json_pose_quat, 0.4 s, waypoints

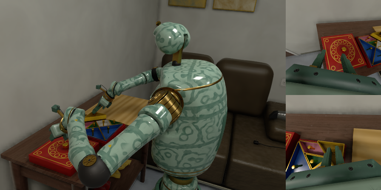R 589 -227 848, 62 17 -77, 27 -96 1, 13. L 531 222 938, 61 -33 -72, -49 -87 -1, 50. Base. Camera -54 1014 1529, 24 -89 -37, -96 -29 6
{"right": {"position": [0.589, -0.227, 0.848], "rotation": [0.043, -0.932, -0.127, -0.337], "gripper": 0.013}, "left": {"position": [0.531, 0.222, 0.938], "rotation": [0.091, 0.896, -0.234, 0.366], "gripper": 0.050}, "base": [0.000, 0.000, 0.000]}

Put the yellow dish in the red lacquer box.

{"right": {"position": [0.588, -0.227, 0.838], "rotation": [0.043, -0.932, -0.127, -0.338], "gripper": 0.000}}
